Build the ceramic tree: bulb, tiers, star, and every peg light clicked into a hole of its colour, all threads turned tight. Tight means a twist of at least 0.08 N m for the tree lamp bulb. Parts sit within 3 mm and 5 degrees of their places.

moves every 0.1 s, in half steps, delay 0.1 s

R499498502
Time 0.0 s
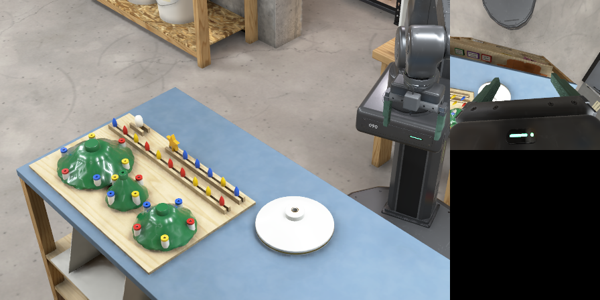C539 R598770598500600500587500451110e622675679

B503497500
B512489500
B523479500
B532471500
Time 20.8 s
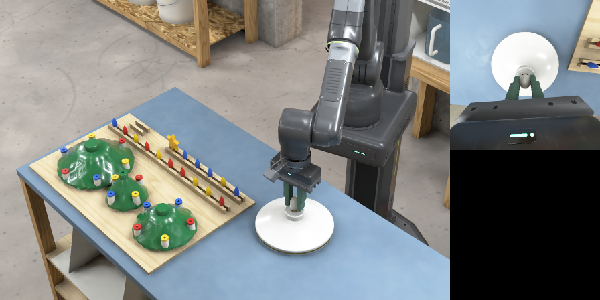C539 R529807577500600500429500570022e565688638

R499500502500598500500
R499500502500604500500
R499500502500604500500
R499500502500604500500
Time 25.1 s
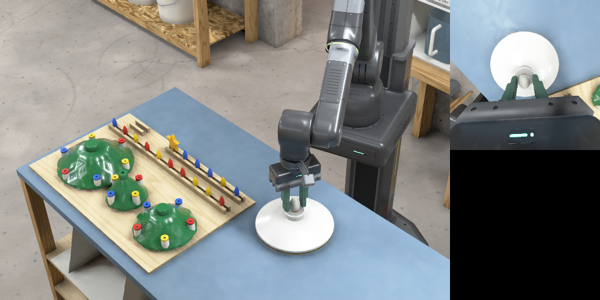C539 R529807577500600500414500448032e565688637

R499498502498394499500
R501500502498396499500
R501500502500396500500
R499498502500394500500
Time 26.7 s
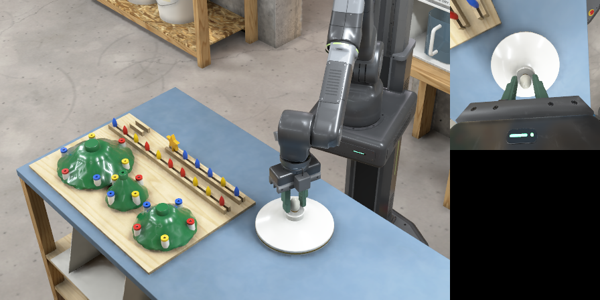C539 R529807577500600500580500560032e564688637

R499498502499394502500
R501498502499396502500
R501498502500396500500
R499500502500394500500
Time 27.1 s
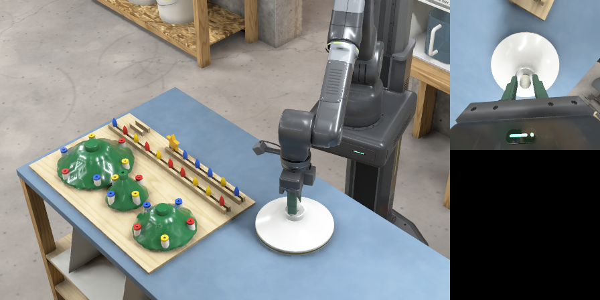C539 R529807577500600500512500599032e565688638

R499500502500394500500
R501498502500394500500
R501498502500404500500
R499498502500420500500
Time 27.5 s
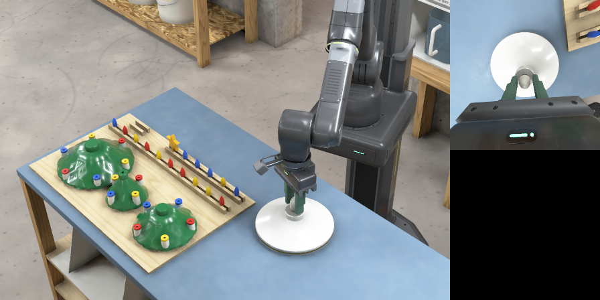C539 R529807577500600500437500578032e565688637

R500500500500446500500
R502500501500476500500
R501498502
hold
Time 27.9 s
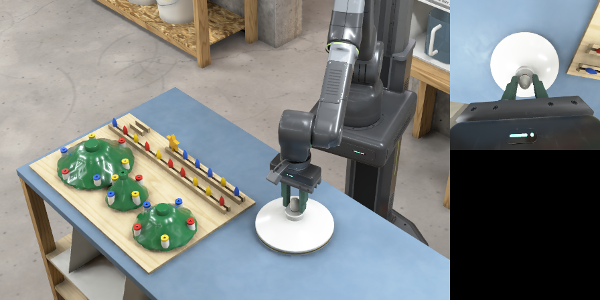C539 R529807577500600500415500553032e565688637

R499498502498502499483
hold
R499500502500500500500
hold
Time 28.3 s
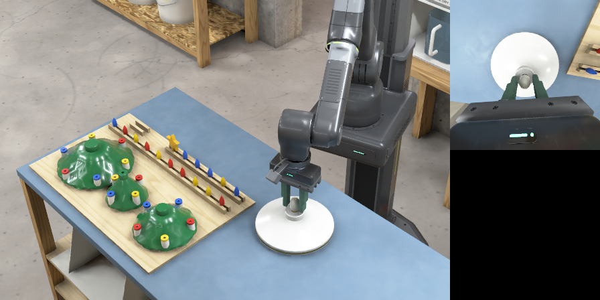C539 R529807577500600500416500554022e565688637

hold
hold
hold
R499500502500500500504
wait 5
R499500502500528500500
R499500502500558500500
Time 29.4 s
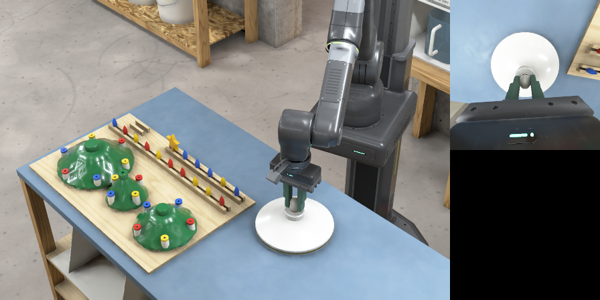C539 R529807577500600500420500561022e564688637

R499500502500582500500
R499500502500598500500
R499500502500604500500
R499500502500604500500
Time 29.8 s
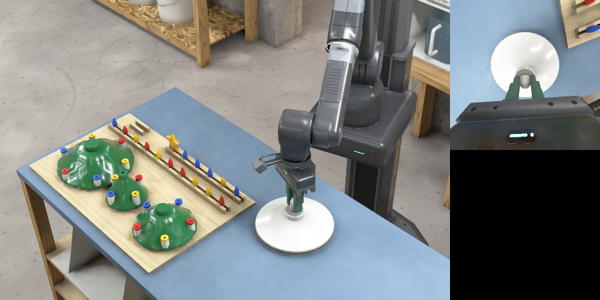C539 R529807577500600500478500598022e564688637

R499500502500604500500
R499500502500606500500
R499500502500606500500
R500500500500606500500
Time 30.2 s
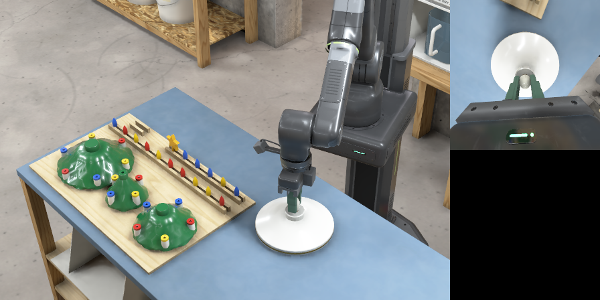C539 R529807577500600500555500583022e564688637

R500500500500606500500
R500500500500606500500
R500500500500606500500
R500500500500606500500
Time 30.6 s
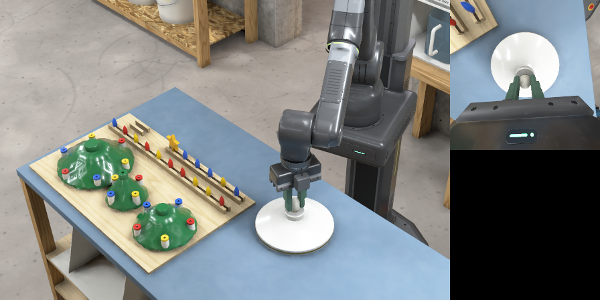C539 R529807577500600500599500517022e564688637

R500500500500606500500
R500500500498604499500
R498500499498604499500
R498500499500606500500
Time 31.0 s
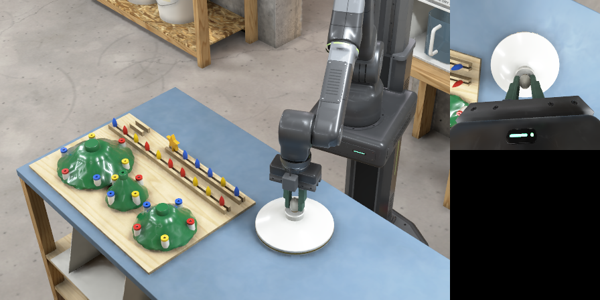C539 R529807577500600500581500441022e564688637

R498500499500606500500
R498500499499606502500
R498500501499606502500
R498500501500606500500
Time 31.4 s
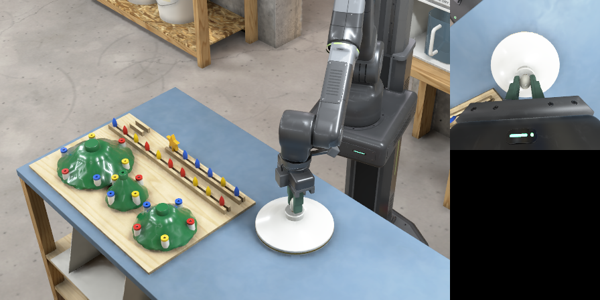C539 R529808577500600500512500401022e564688637

R498500501500606500500
R498500501499606502500
R498500501499606502500
R498500501500606500500
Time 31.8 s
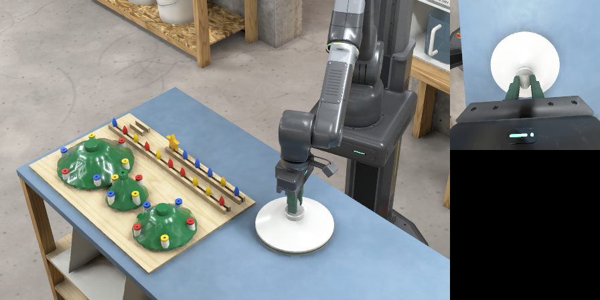C539 R529808577500600500437500423022e564688637

R498500501500606500500
R499500502499602502500
R499500504500588500500
R499500504500568500500
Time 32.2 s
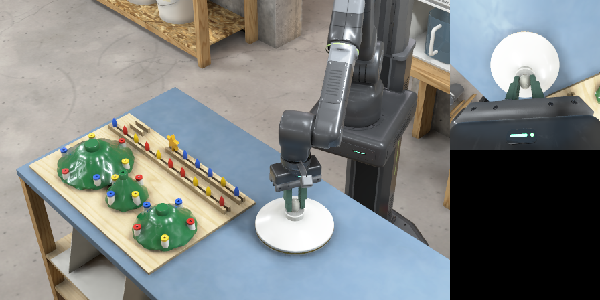C539 R529808577501600500401500487022e564688637

R499500504500538500500
R499500504500512500500
hold
hold
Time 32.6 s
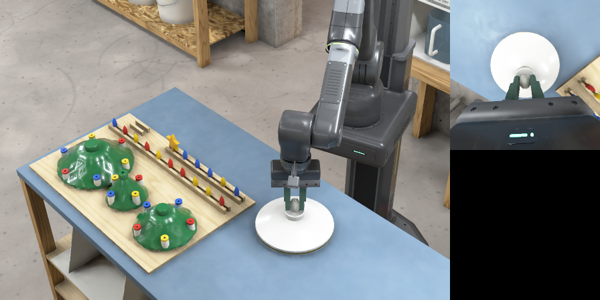C539 R529808577500600500400500504022e564688637

R499500504500500500510
hold
hold
hold
R501498502500484500500
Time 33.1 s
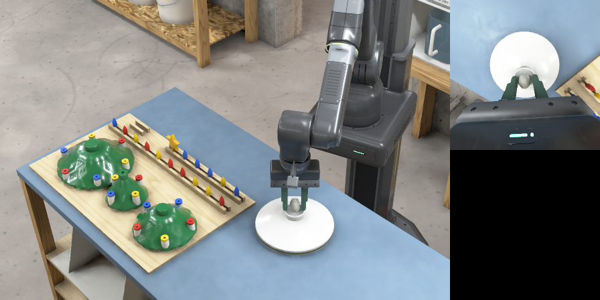C539 R529808577500600500400500504032e564688637

R502498501500458500500
R500498500500434500500
R499498502500416500500
R501498502499408502500
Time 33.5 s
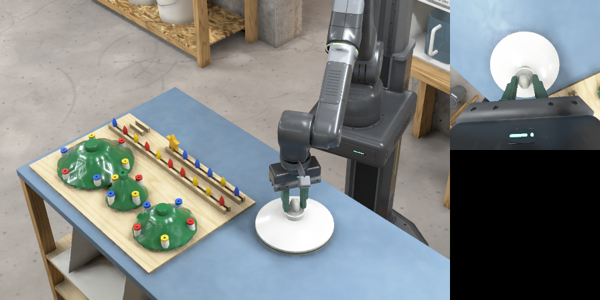C539 R529808577500600500409500459032e564689637

R501498502499406502500
R501498502500406500500
R499500502501406498500
R499500502500406500500
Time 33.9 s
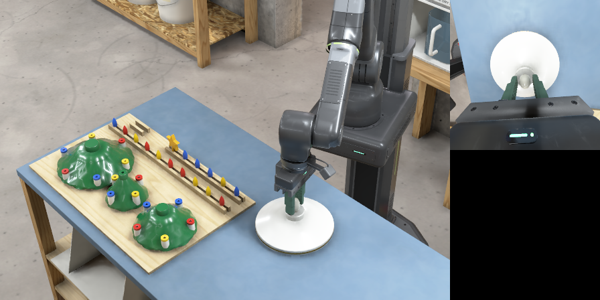C539 R529808577500600500459500409032e564688637

R499498502500406500500
R501498502500406500500
R502498501500406500500
R502498501500414500500
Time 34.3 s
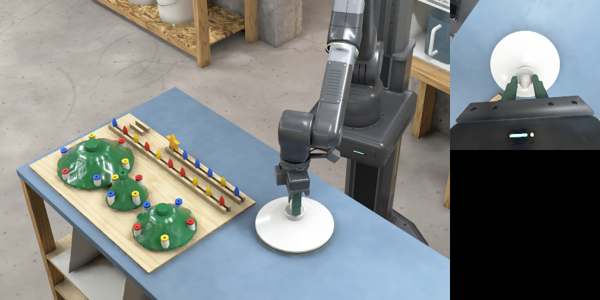C539 R529808577500600500529500404032e564688637

R499500502500426500500
R499500502500448500500
R499498502500476500500
R501498502
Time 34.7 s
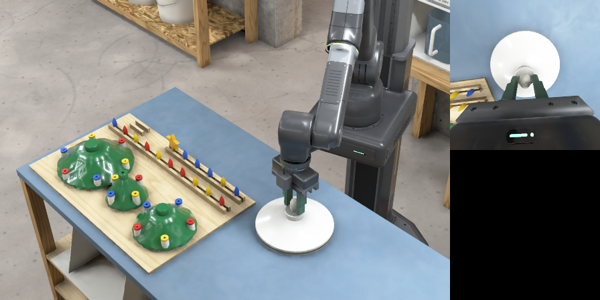C539 R529808577500600500564500423032e564689637

hold
R501498502500500500483
hold
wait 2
R499500502
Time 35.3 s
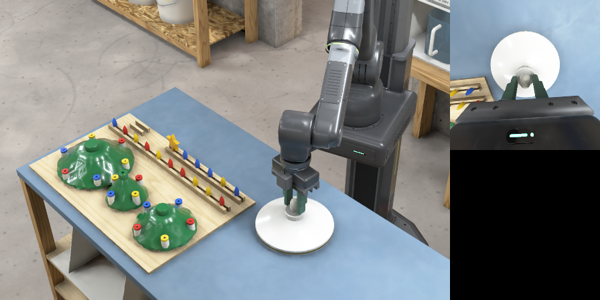C539 R529808577500600500564500423026e565688637

hold
hold
hold
R499500502500528500504
R499500502500556500500
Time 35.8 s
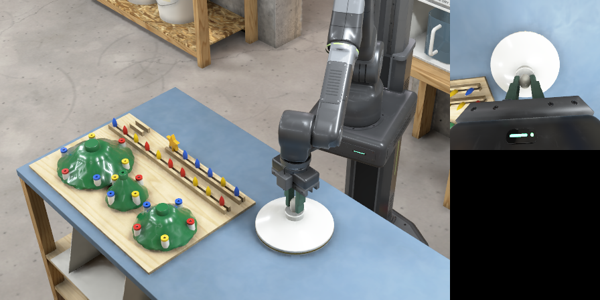C539 R529808577500600500557500418022e564689637

R499500502500572500500
R499500502500582500500
R499500502500584500500
R499500502500584500500
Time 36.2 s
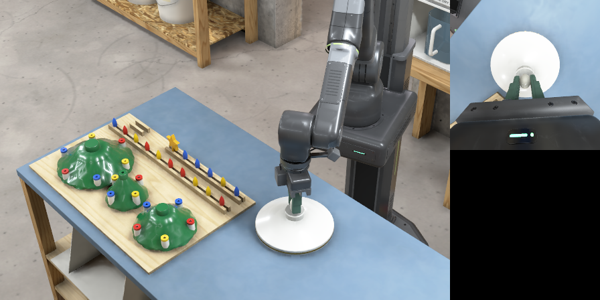C539 R529808577500600500501500400022e564689637

R499500502499584502500
R499500502499584502500
R499500502500582500500
R499500502500578500500
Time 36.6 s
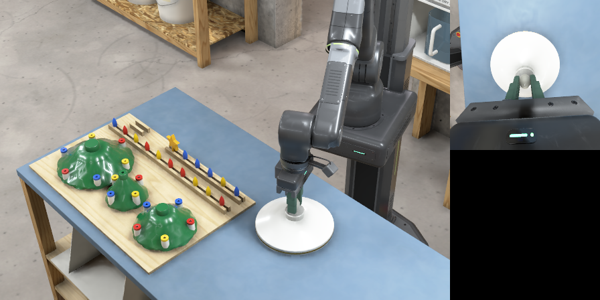C539 R529808577500600500441501419022e564689637

R499500502499568502500
R499500502499556502500
R499500502500544500500
R499500502500538500500
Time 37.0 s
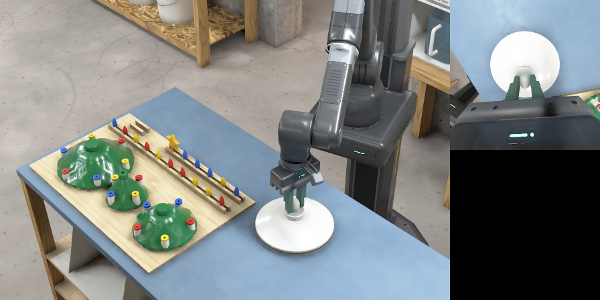C539 R529808577500600500412500452022e564689637

R499500502499532502500
R500500500499526502500
R500500500500516500500
hold
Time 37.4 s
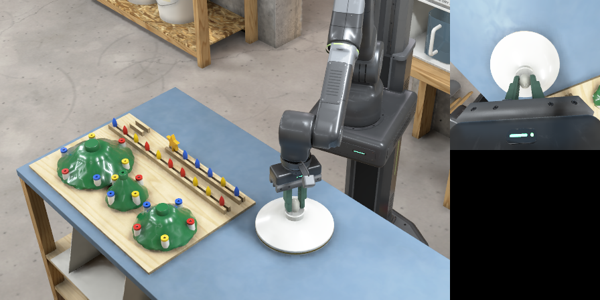C539 R529808577500600500405500469022e564689637

hold
R500500500498502499514
R500498500
R500484500
R498468501500500500500
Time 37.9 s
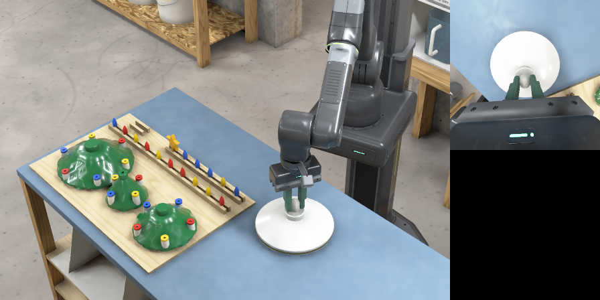C539 R529808577500600500405500470022e564688637

R493448504
R484436512499496502500
R459440522498490501500
R434456536500486500528
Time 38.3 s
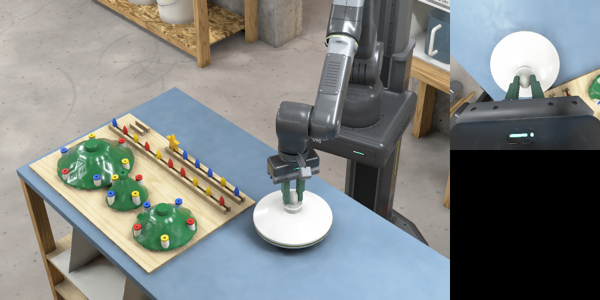C539 R526798578500600500406499467036e564685644

R416474541501484498500
R411482544500482500500
R410486548502480501500
R410486548502480501500
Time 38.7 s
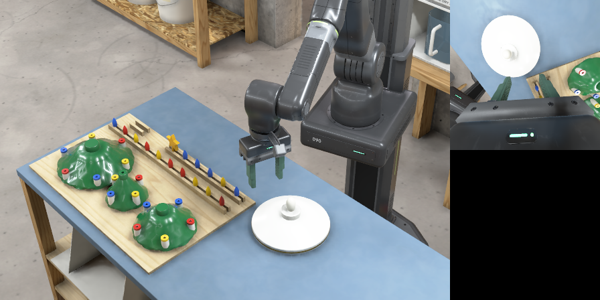C539 R507792587500600500411500455060e557684648

R408488547500480500500
R408490547500480500500
R408492547499482502500
R408494547499482502500
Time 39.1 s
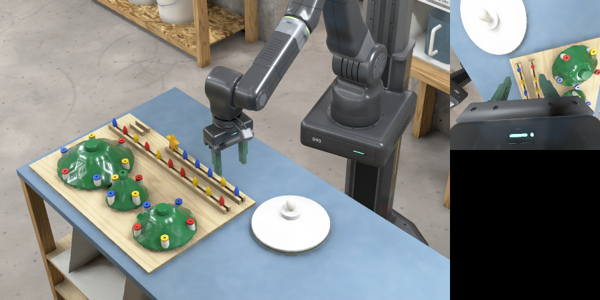C539 R486790597501600500418501442060e547687650

R410494548500480500500
R411494546502480501500
R409496545501480502500
R409496545499480502500
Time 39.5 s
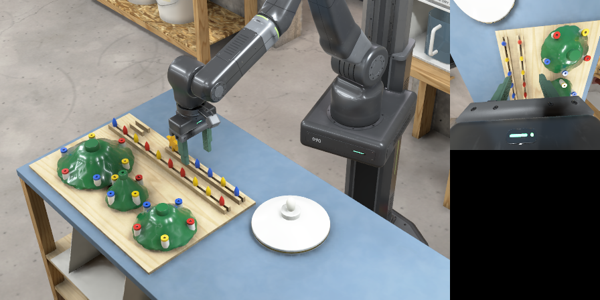C539 R466789607501600500428501430060e535691651

R411496546500482500500
R411496546500482500500
R411496546499480502500
R410496548499480502500
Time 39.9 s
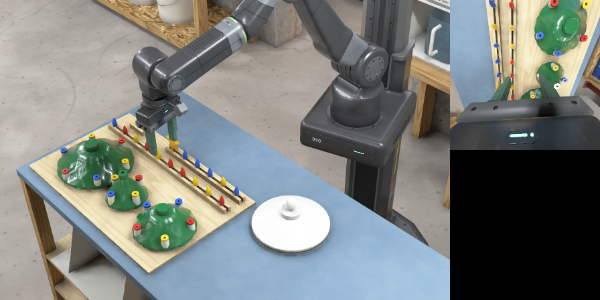C539 R445788617501600500439500421060e523698653

R411498546501480502500
R409502545502482501500
R411504546500482500500
R411506546499480502500
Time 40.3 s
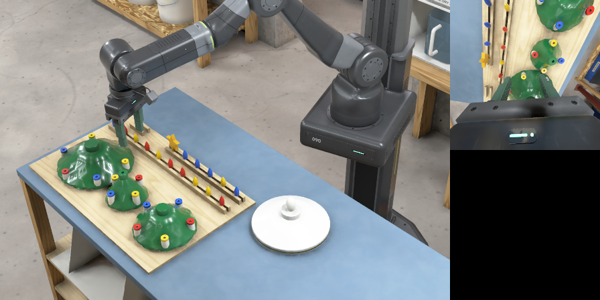C539 R424789628501600500452501412060e508710655

R411510544499480502500
R415518543500482500500
R430528537500486500500
R449534527499490502500
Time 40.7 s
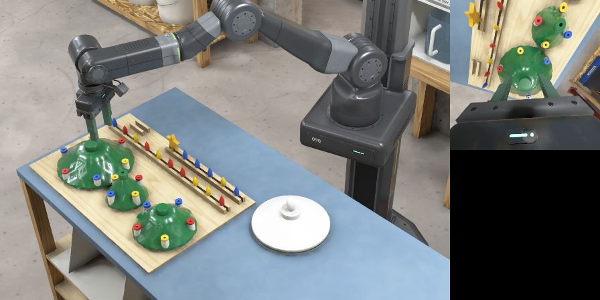C539 R404792637501600500465500406060e493729657

R475532514499494502500
R495528505
R502516499
hold
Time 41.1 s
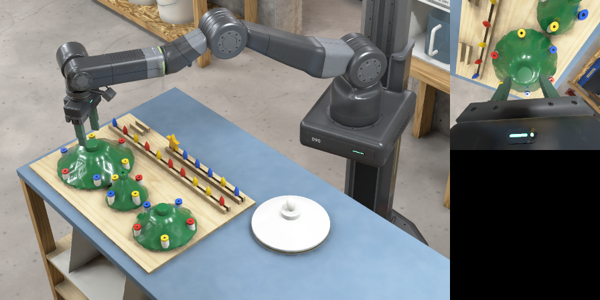C539 R399799640501600500469500405060e490734657

hold
R504498501
hold
R504500501
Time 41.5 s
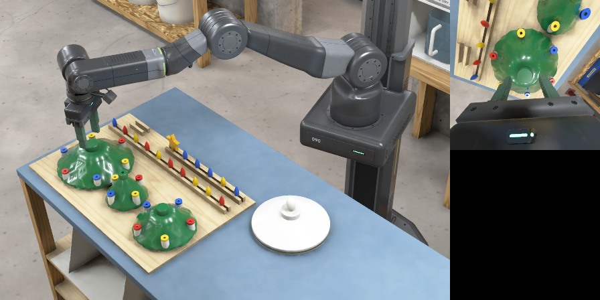C539 R399800640500600500469500405060e490734657

R504510501
R504522501
R504528501
R504526501
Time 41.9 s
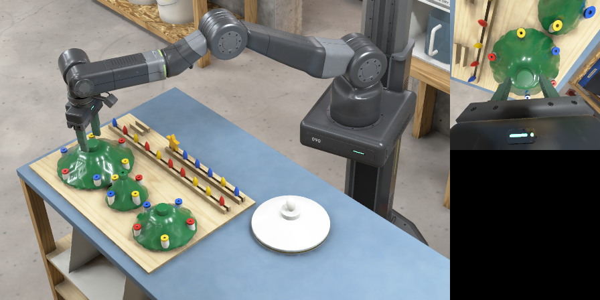C539 R399804640500600500469500405060e490735657

R506514502
R504502501
hold
R502498501500500500460
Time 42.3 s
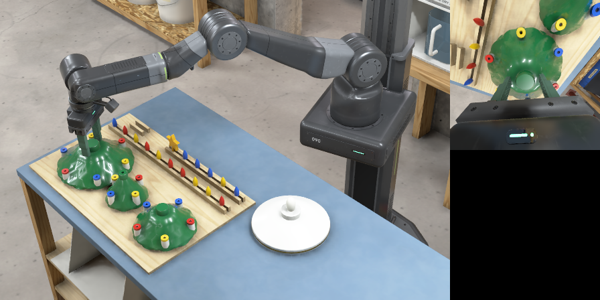C539 R400806640500600500469500405060e490735657

R502498501500500500460
R504498501499500502460
hold
R504496501500500500460
